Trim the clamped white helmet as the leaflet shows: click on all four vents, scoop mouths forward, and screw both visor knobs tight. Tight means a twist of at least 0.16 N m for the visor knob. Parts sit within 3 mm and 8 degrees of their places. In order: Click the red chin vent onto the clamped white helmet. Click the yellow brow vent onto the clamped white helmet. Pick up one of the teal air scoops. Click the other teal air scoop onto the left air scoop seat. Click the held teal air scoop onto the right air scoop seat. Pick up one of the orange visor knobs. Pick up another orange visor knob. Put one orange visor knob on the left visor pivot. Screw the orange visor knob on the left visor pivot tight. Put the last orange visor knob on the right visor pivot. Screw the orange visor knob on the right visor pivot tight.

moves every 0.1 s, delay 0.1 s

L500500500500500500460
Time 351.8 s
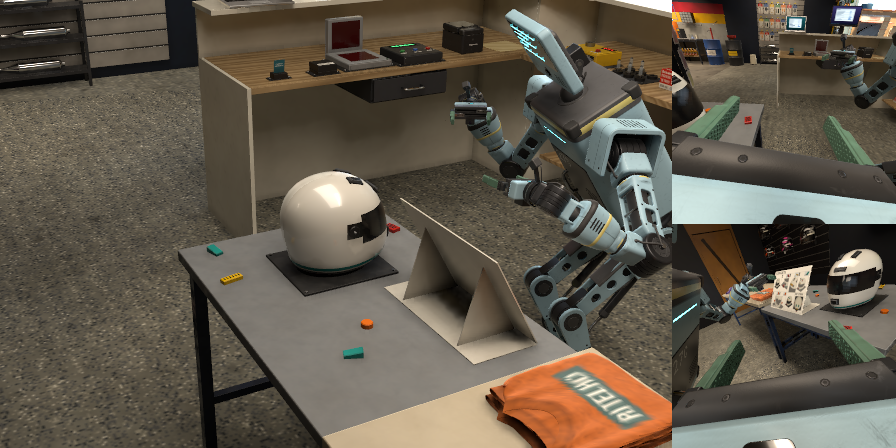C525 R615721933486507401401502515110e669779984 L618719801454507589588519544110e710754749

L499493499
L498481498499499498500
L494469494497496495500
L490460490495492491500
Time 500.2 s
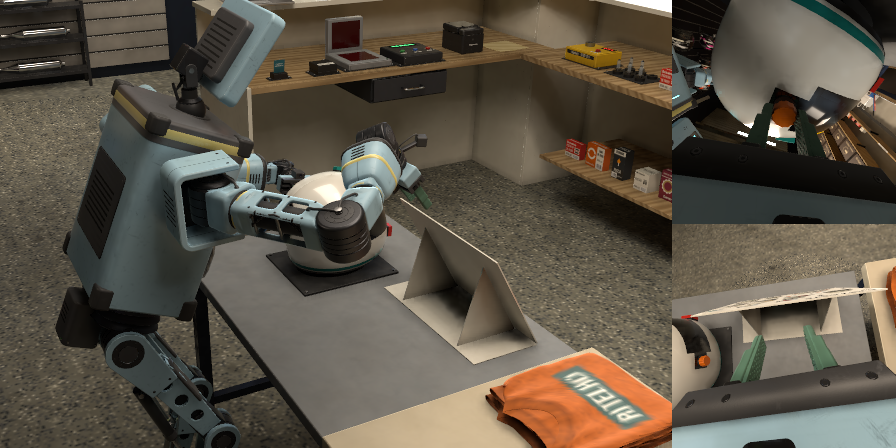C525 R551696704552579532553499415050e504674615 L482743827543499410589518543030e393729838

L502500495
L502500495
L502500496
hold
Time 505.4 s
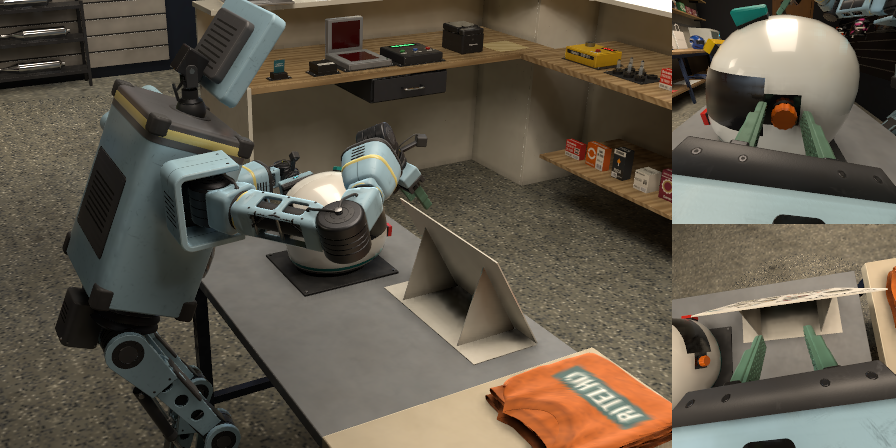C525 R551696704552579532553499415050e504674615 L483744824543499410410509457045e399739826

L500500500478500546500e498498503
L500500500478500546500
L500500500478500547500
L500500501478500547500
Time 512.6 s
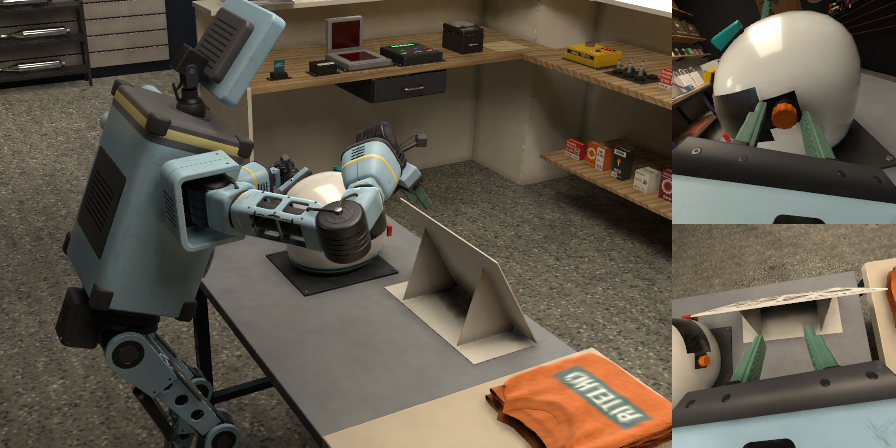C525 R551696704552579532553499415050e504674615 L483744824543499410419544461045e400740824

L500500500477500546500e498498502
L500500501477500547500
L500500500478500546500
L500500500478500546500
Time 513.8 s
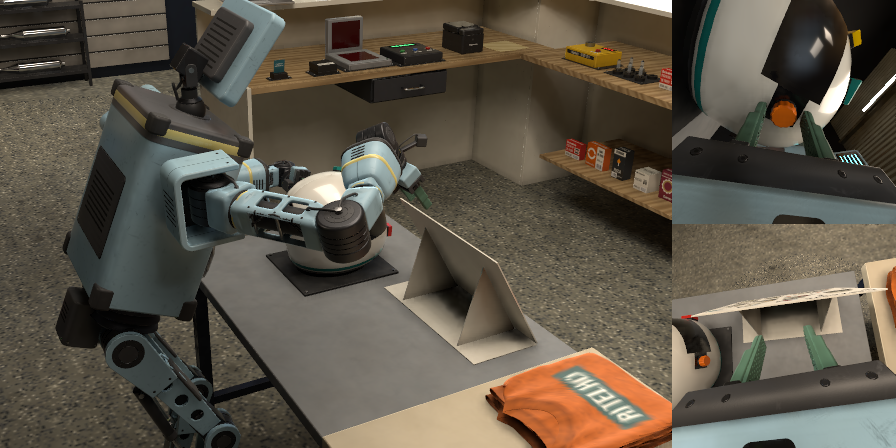C525 R551696704552579532553499415050e504674615 L483744824543499410528405514045e395735831

L500500500478500546500
L500500500478500546500
L499500500478501547500
L500500501478500546500
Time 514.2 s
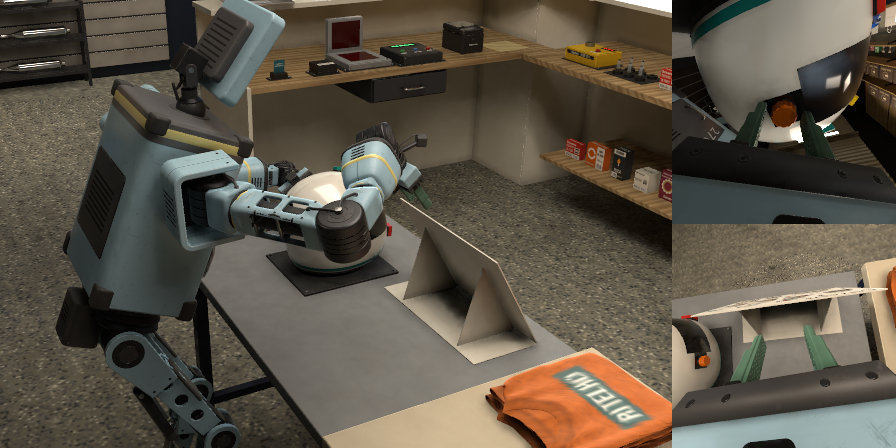C525 R551696704552579532553499415050e504674615 L483744824543499410581456539045e394733834

L500500500478500546500
L499501500483500535500
L500500500493500515500
hold
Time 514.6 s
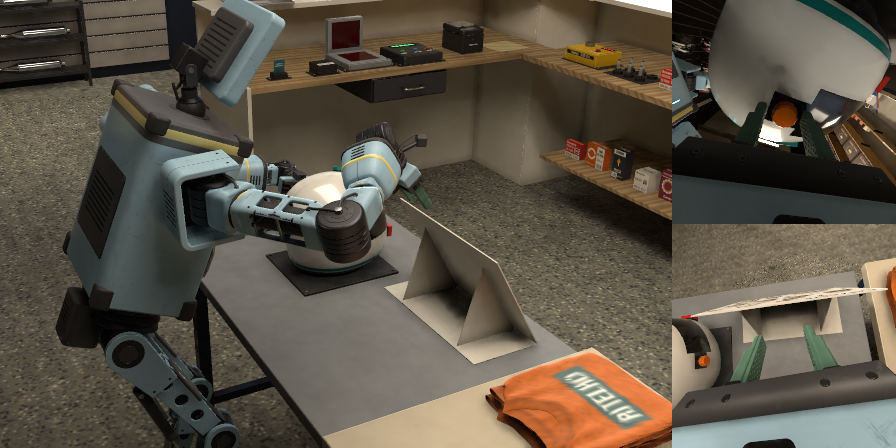C525 R551696704552579532553499415050e504674615 L483744824543499410589517542045e393730837

L500500500500500500472
hold
hold
hold
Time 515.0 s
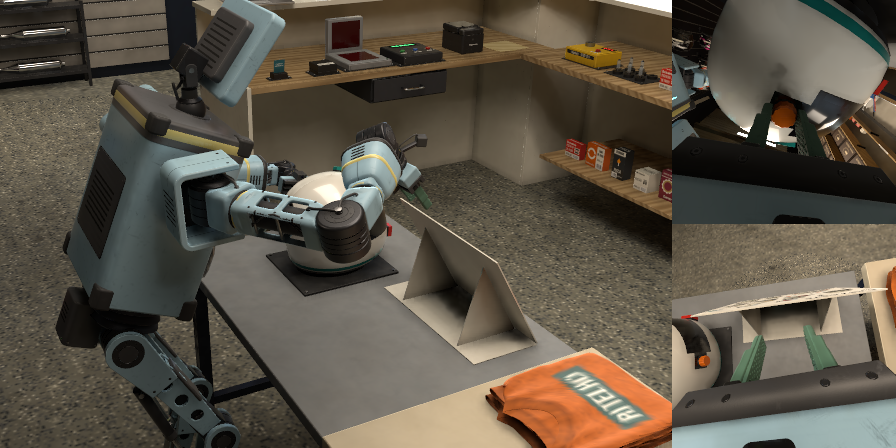C525 R551696704552579532553499415050e504674615 L483744824543499410589518542031e393729837

hold
hold
L500499500509500480500
L500499500519500460500
L500499500522500454500e503510492
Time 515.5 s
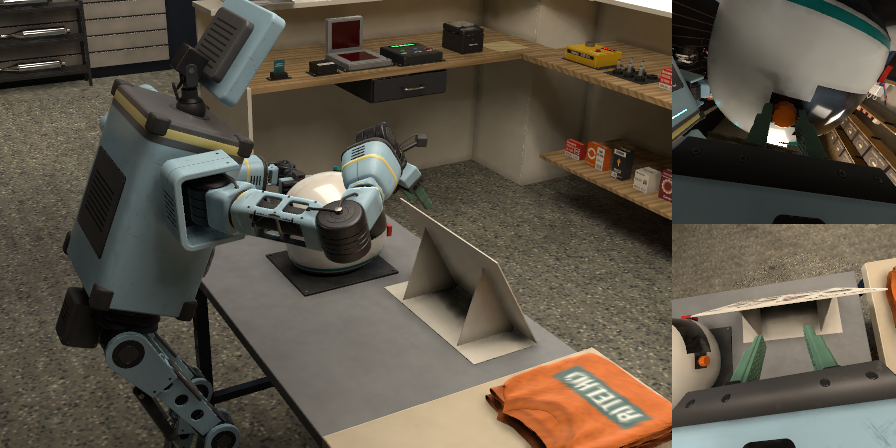C525 R551696704552579532553499415050e504674615 L483744824543499410590495543030e393730837

L500499500522500454500
L500499500522500453500
L500499500522501453500
L500499500523501454500
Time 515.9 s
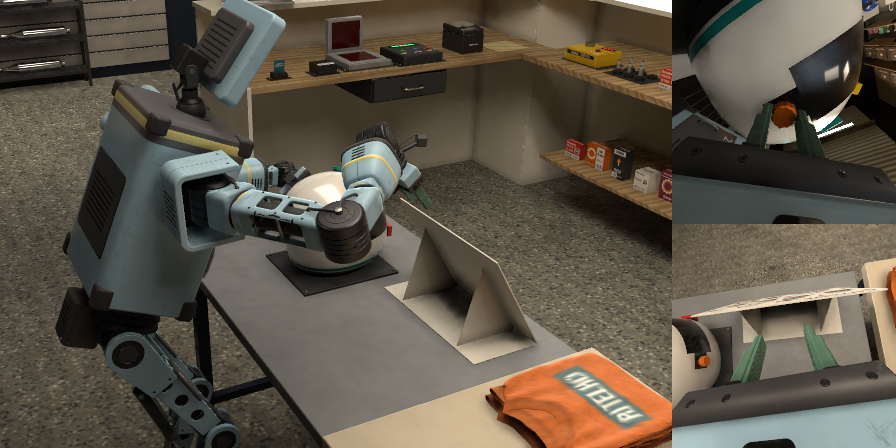C525 R551696704552579532553499415050e504674615 L483744824544499410560426530030e394734834

L500499500523500453500
L500499500523500453500
L500499500522500454500
L500499500523500454500
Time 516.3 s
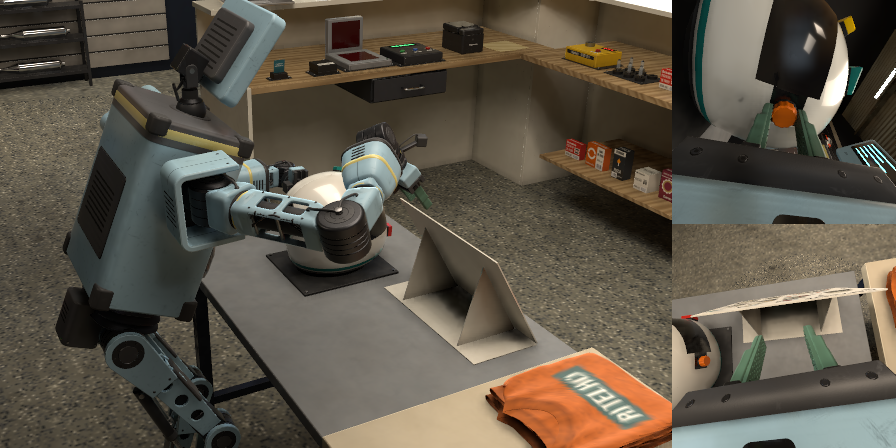C525 R551696704552579532553499415050e504674615 L483744824543499410495400499030e395736831

L500499500523500453500
L500498500523500454500e506505492
L500498500522500454500
L500498500522500454500
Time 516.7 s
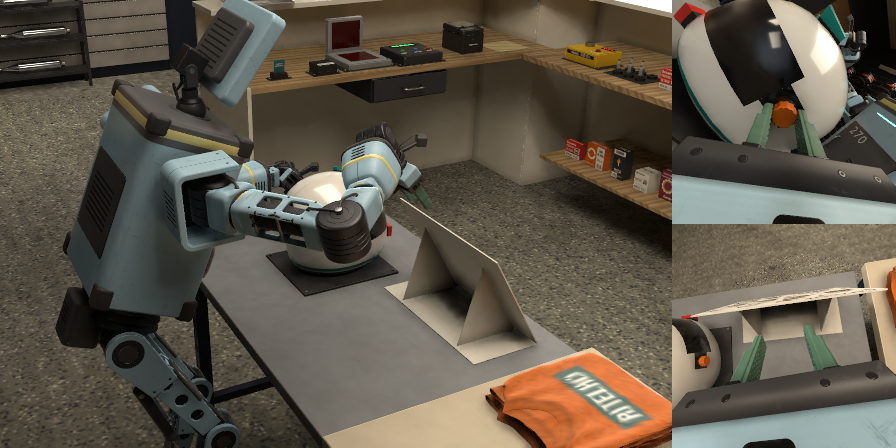C525 R551696704552579532553499415050e504674615 L483744824543499410433433469030e397738828

L500498500522500453500
L500498500522500453500
L500498500522500453500
L500498500522500453500
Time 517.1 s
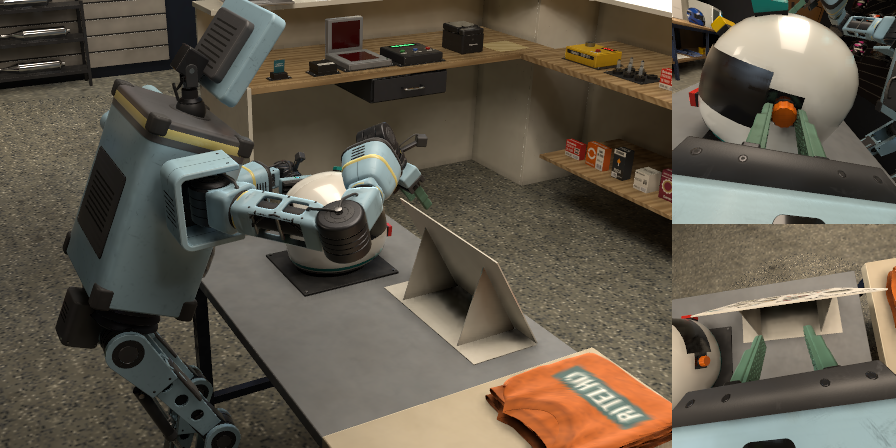C525 R551696704552579532553499415050e504674615 L483744824543499410410505457030e398739826

L500498500522500453500
L500498500522500453500
L500498500522500453500e507503494
L500498500522501453500
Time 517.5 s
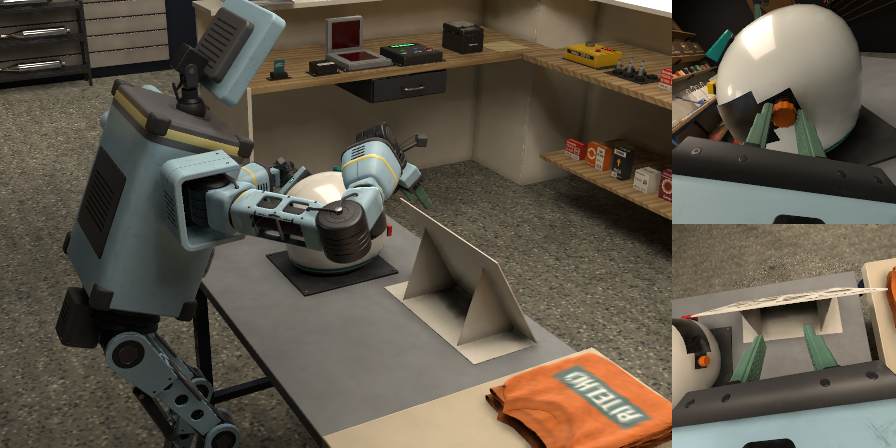C525 R551696704552579532553499415050e504674615 L483744824544499410440574470030e400741824

L500498500521501457500
L500498500513500473500
hold
hold
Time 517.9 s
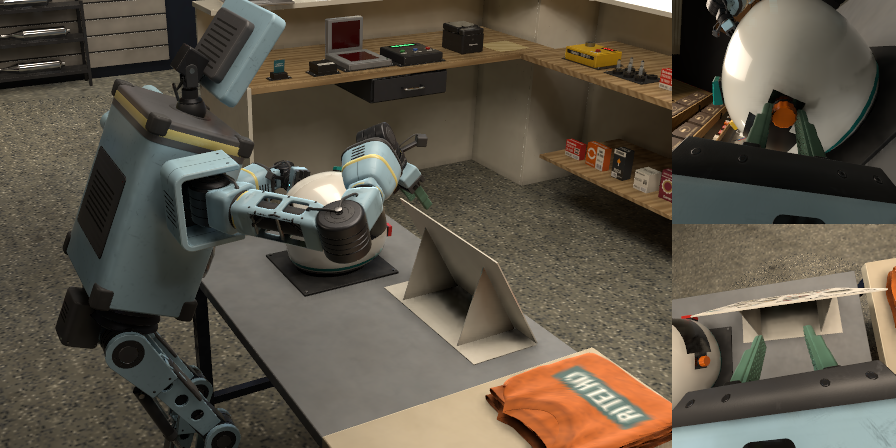C525 R551696704552579532553499415050e504674615 L483744824543499410485598491030e401741822

hold
L500500500
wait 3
L500500500500500500515
hold
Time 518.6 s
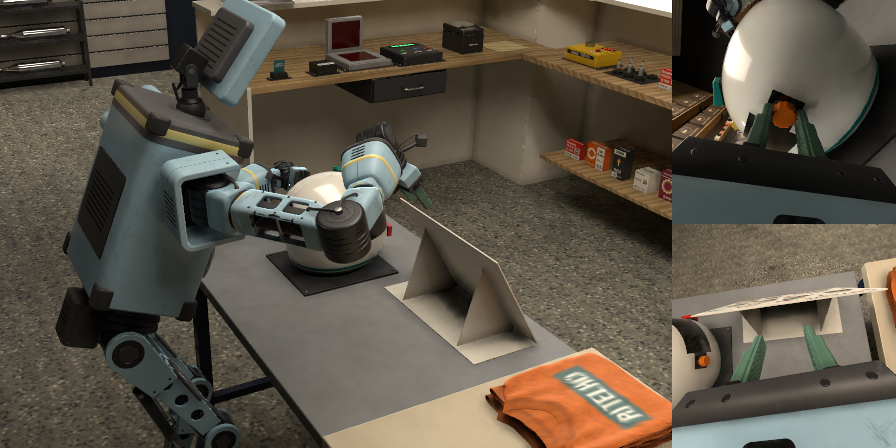C525 R551696704552579532553499415050e504674615 L483744824543499410485598491031e401741822

hold
hold
L499500499496500508500
L500499500488501525500
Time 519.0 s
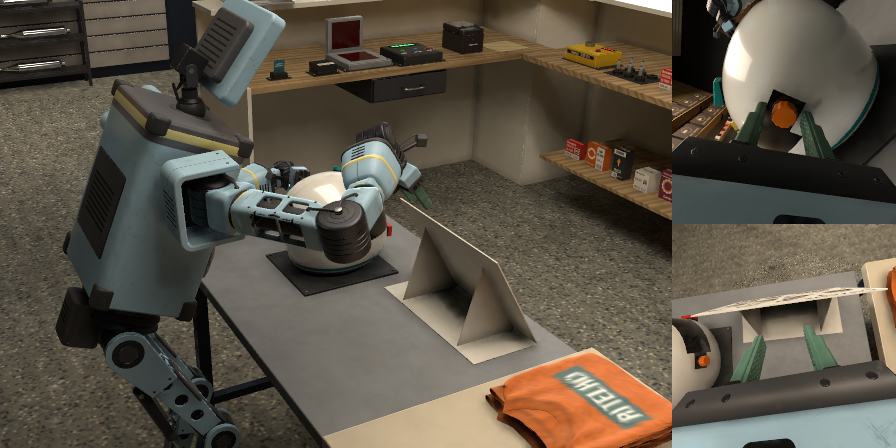C525 R551696704552579532553499415050e504674615 L483744824543499410483598491045e402741822

L501499500481501540500
L501499501478500546500
L499500500478500546500
L499500500478500546500
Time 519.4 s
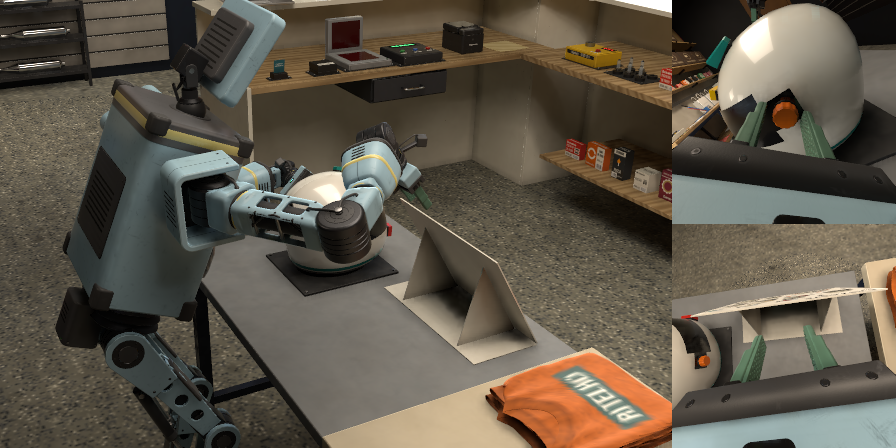C525 R551696704552579532553499415050e504674615 L483744824543499410433566467045e400740824

L500500500478500547500
L500500500478500547500e498499503
L500500500477500546500
L500500500477500546500
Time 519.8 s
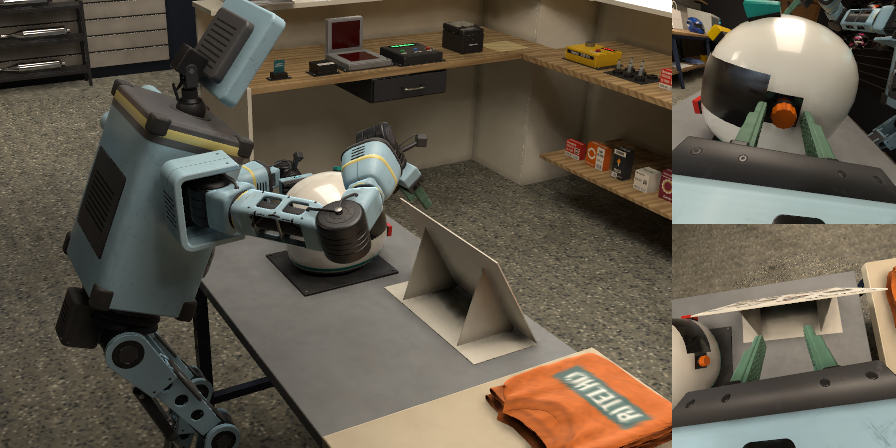C525 R551696704552579532553499415050e504674615 L483744824543499410410493457045e399739826

L500500501478500546500
L500500500478500547500
L500500500478500547500
L499500500478500546500
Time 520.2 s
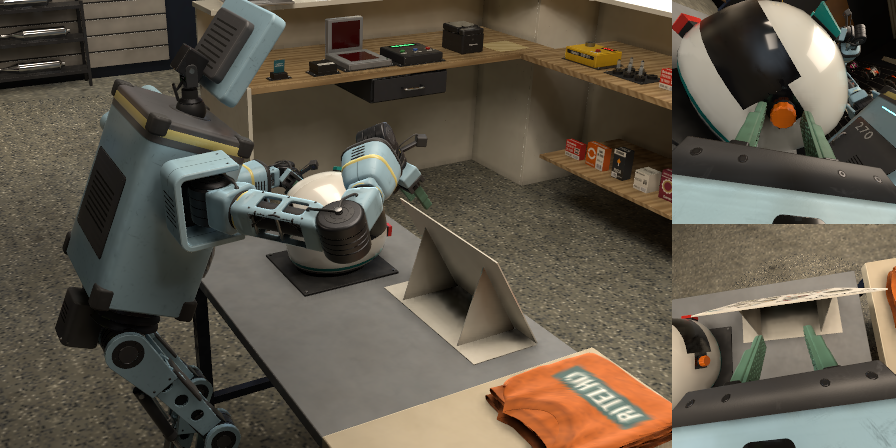C525 R551696704552579532553499415050e504674615 L483744824543499410440425472045e397738828

L500500500478500546500
L500500500477500546500
L500500501477500547500
L500500501478500547500
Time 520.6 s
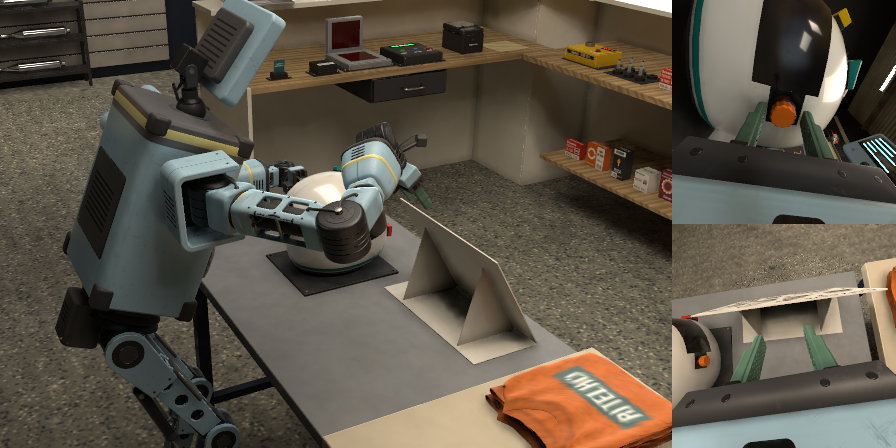C525 R551696704552579532553499415050e504674615 L483744824543498410506400504045e395736831

L500500500478500546500e498496504
L499501500478500546500
L500501500478500546500
L500500500478500546500
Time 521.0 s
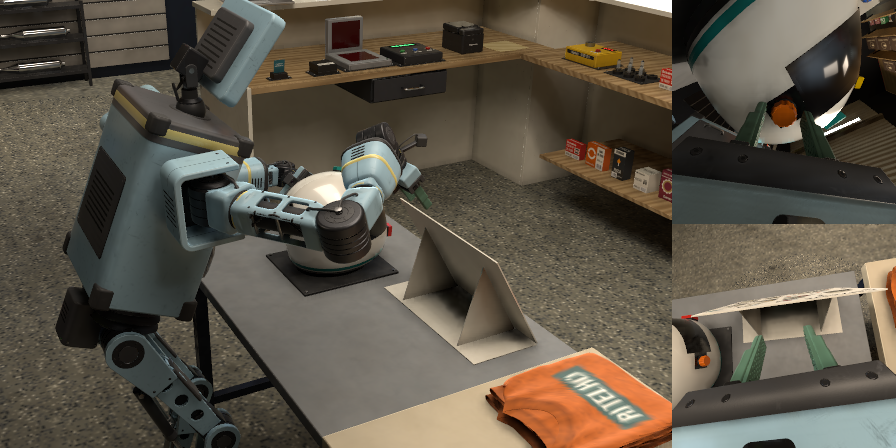C525 R551696704552579532553499415050e504674615 L483744824543499410568434533045e394733834

L500500500478500546500
L500500500478501546500
L500500501481500539500
L500500500489500521500
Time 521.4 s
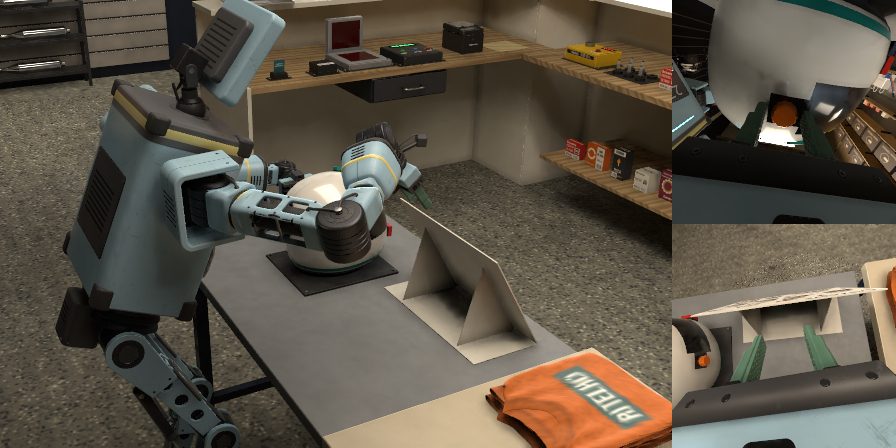C525 R551696704552579532553499415050e504674615 L483744824543499410590505543045e393730837

L499500500497500506500
hold
L500500500500500500472
hold
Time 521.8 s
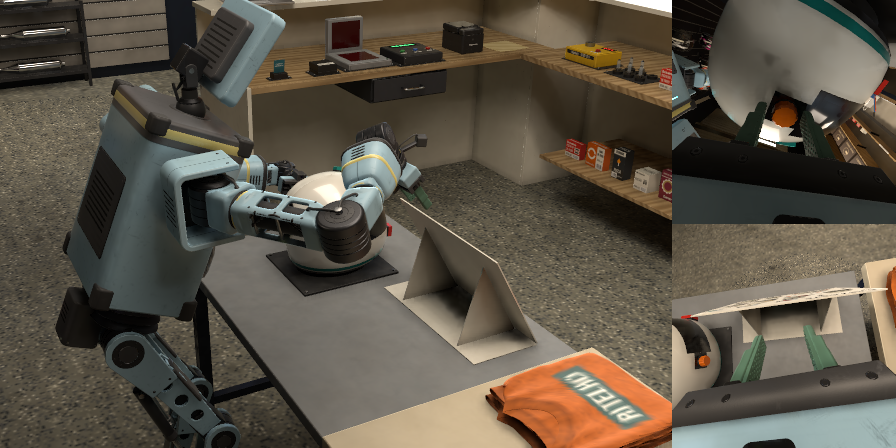C525 R551696704552579532553499415050e504674615 L483744824543499410589518542043e392729837

hold
hold
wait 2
L500499500510500480500
L500499500519500461500
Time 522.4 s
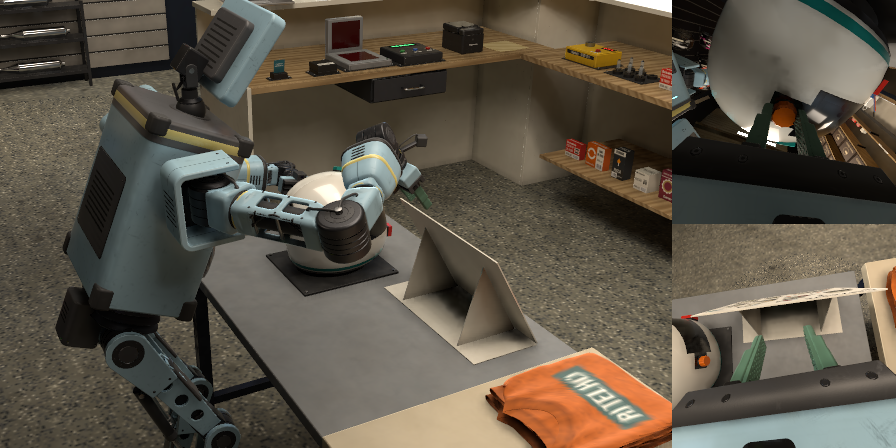C525 R551696704552579532553499415050e504674615 L483744824543499410589518542030e393729837

L500499499522500454500
L500499499522500454500
L500499499522500454500
L500499499522500454500e505508491
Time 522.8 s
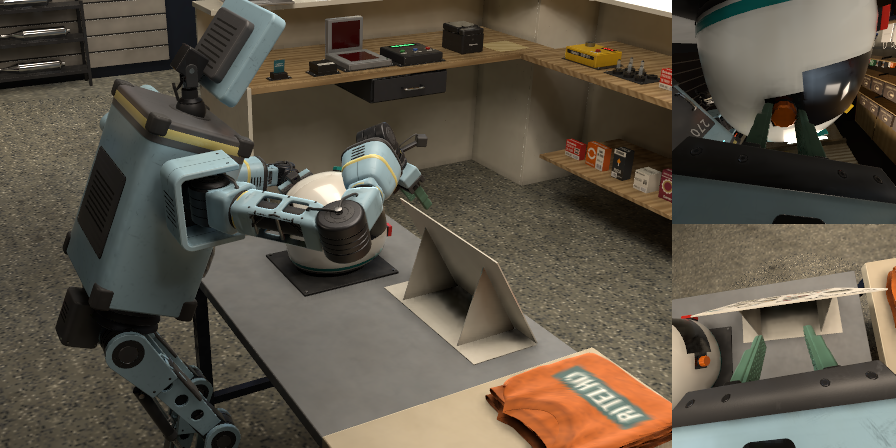C525 R551696704552579532553499415050e504674615 L483744824543499410577450538030e393732835

L500499499522501454500
L500499499523500454500
L500499499522500454500
L500499499522501454500
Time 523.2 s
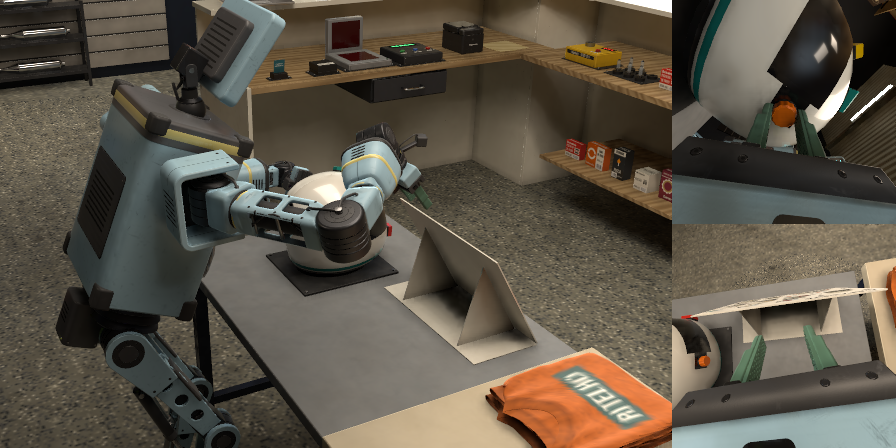C525 R551696704552579532553499415050e504674615 L483744824544499410523403512030e395735832

L500499499522500454500
L500499499522500454500
L500498499522500454500
L500498499522500454500
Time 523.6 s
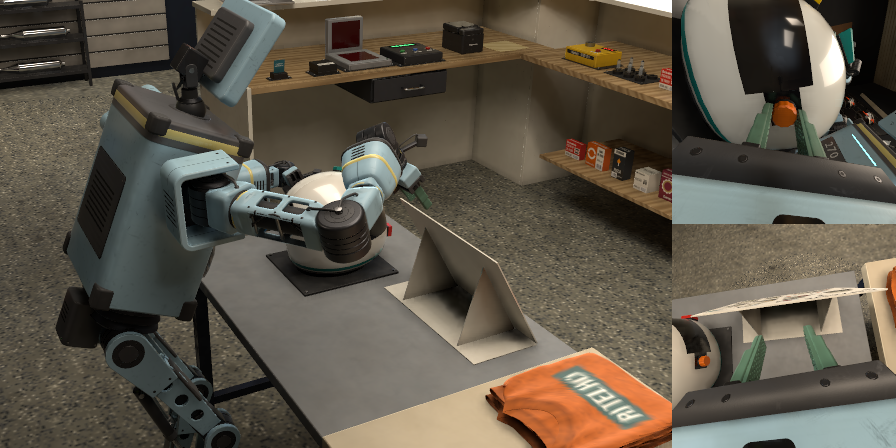C525 R551696704552579532553499415050e504674615 L483744824543499410455413480030e396737829

L500498499522500454500e506506492
L500498500522500454500
L500498500522500454500
L500498500522500454500
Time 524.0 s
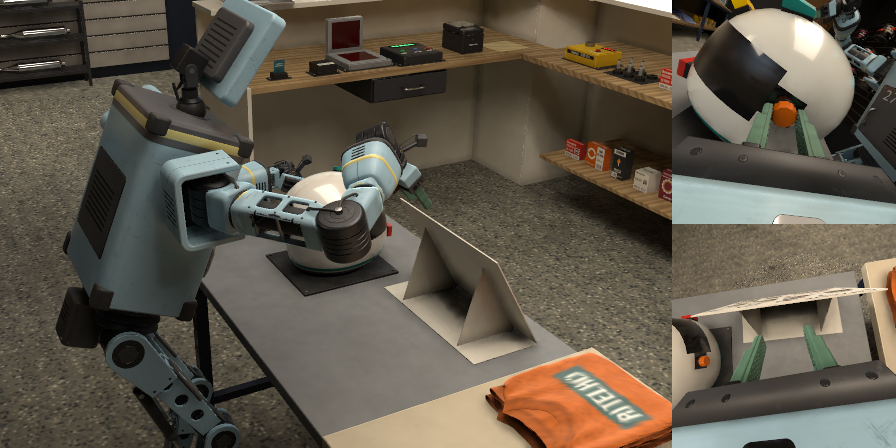C525 R551696704552579532553499415050e504674615 L483744824543499410413472459030e398739826

L500498500522500454500
L500498500522500453500
L501498500522500454500
L501498500521500455500
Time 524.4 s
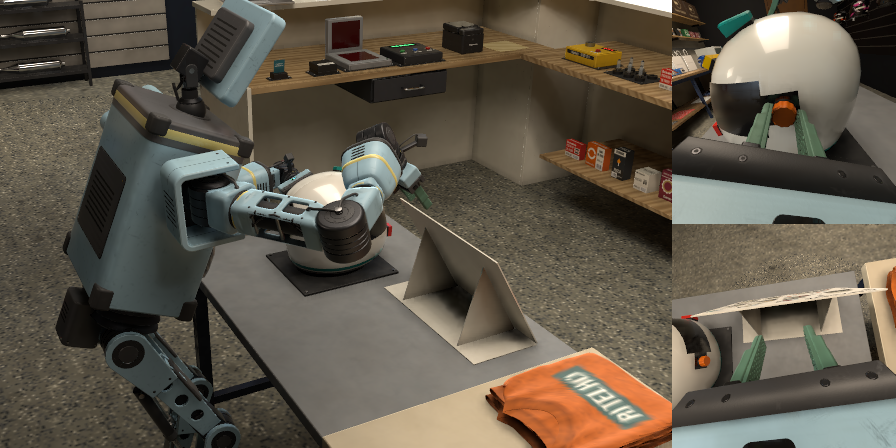C525 R551696704552579532553499415050e504674615 L482744824543499410421548461030e399740824

L500498500517500464500
L500498500512500474500e505502496
L501498500510501478500
L501498500510501481500
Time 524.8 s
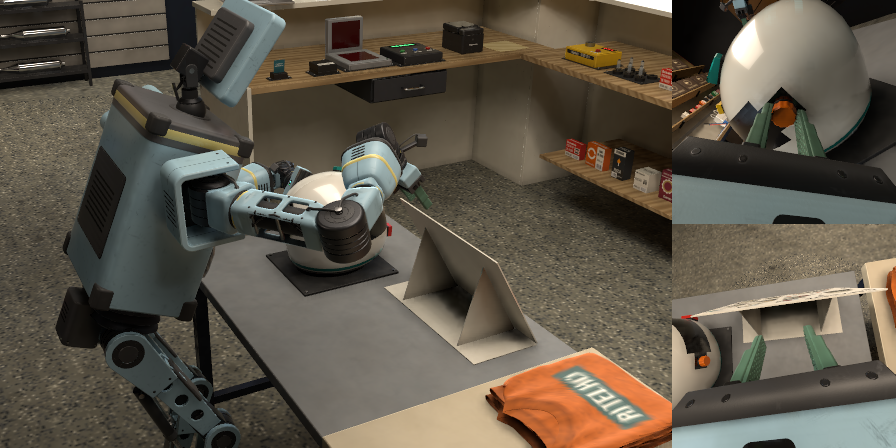C525 R551696704552579532553499415050e504674615 L482744824544499410460589479030e401741823

L501498500506500488500
hold
hold
L501498499500500499520
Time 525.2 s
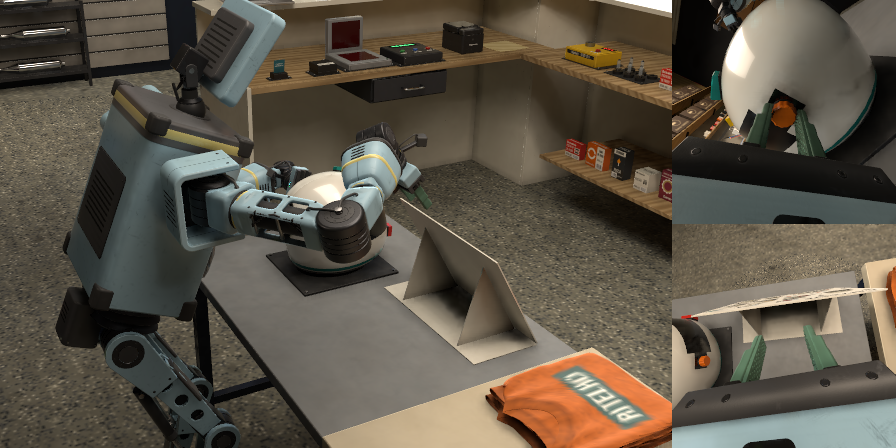C525 R551696704552579532553499415050e504674615 L482744824543499410476596488030e401741822

L502498498
hold
L499502499
L499501501
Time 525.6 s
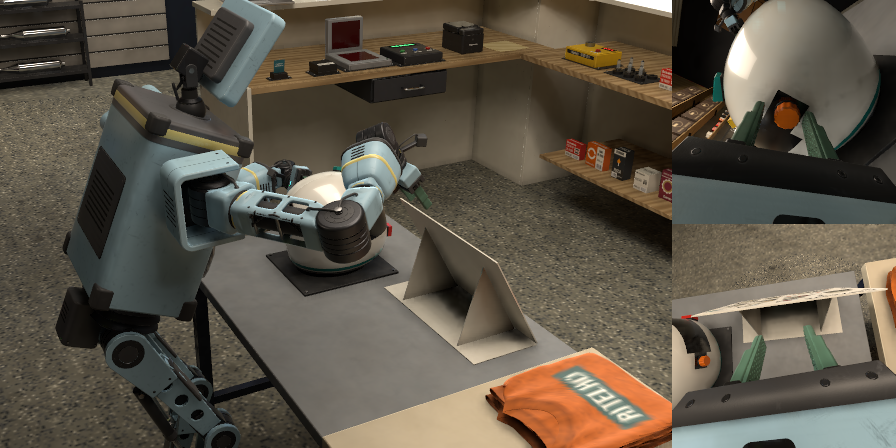C525 R551696704552579532553499415050e504674615 L483743824543499410477597488050e402741822

L498500504
L494500512
L489498523
L483490535
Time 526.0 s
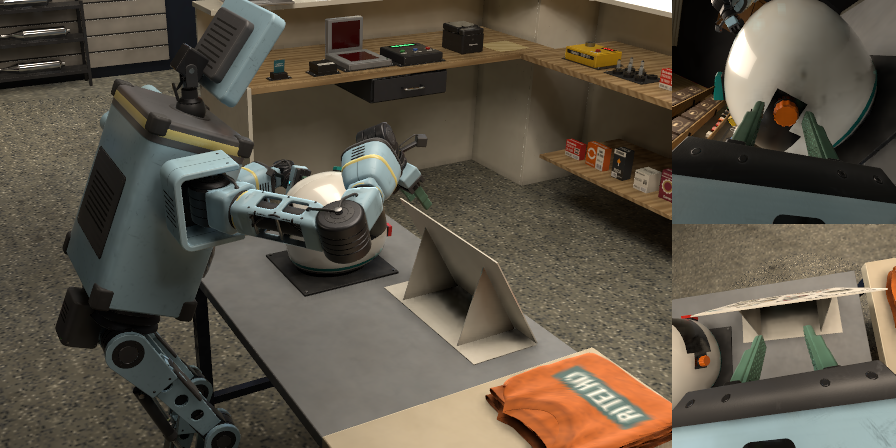C525 R551696704552579532553499415050e504674615 L482743826543499410477597488050e402740823

L480481541
L482470538e494477525
L486462531
L490466521
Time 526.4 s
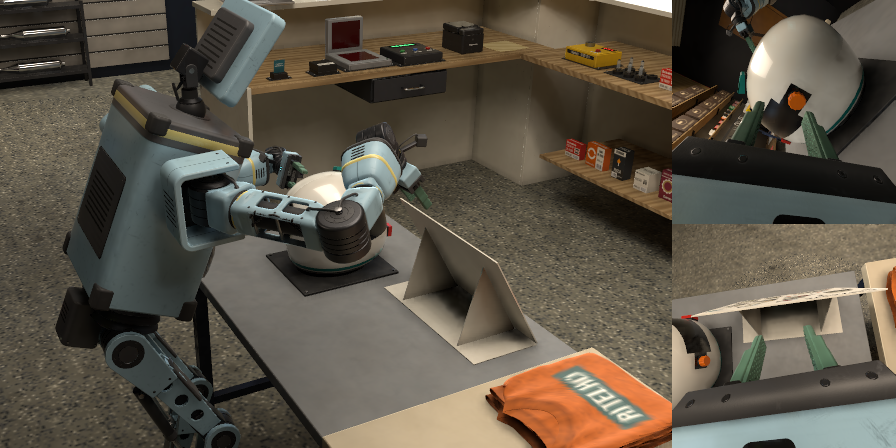C525 R551696704552579532553499415050e504674615 L474735842543498410477597488050e400732833

L493474513
L497486507e495493507
Le496496504
L500500500
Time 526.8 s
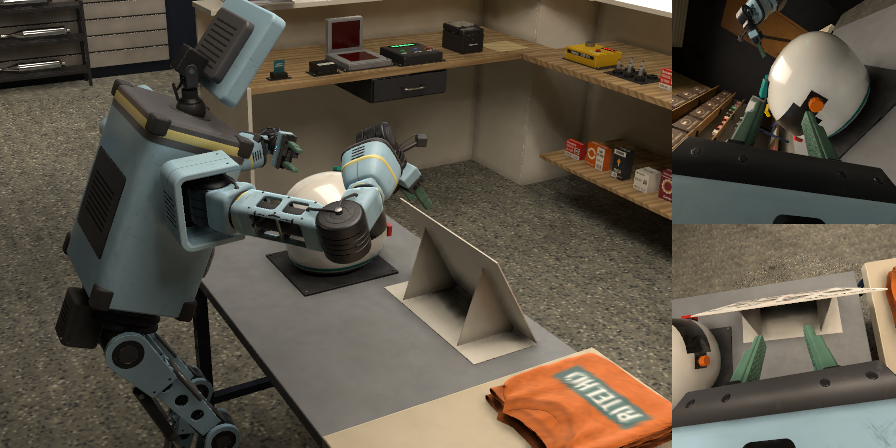C525 R551696704552579532553499415050e504674615 L470724849543499410477597488050e399726838

hold
hold
hold
hold
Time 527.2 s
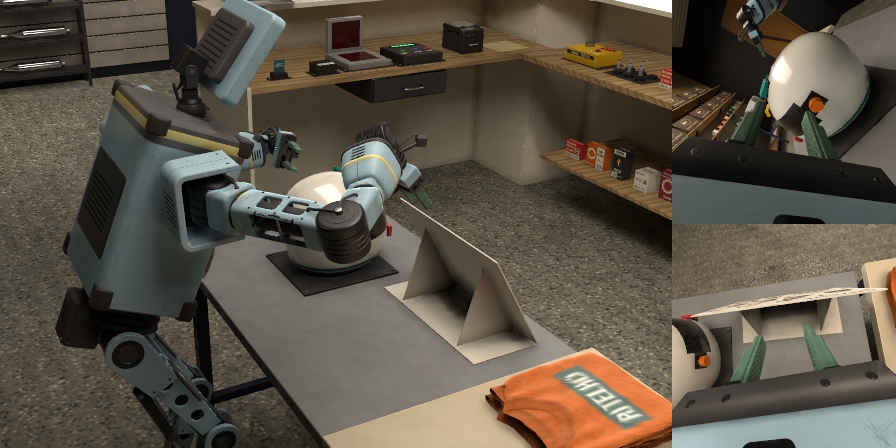C525 R551696704552579532553499415050e504674615 L470724849543499410477597488050e398726839

hold
hold
hold
hold
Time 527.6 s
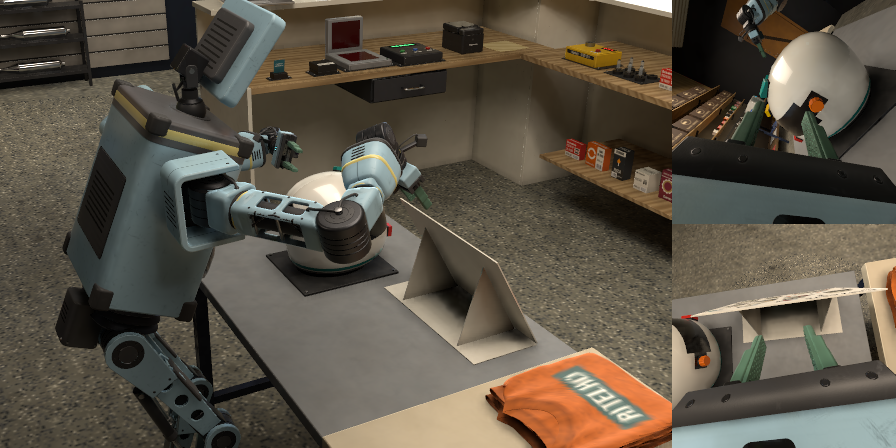C525 R551696704552579532553499415050e504674615 L470724849543499410477597488050e398726839

done
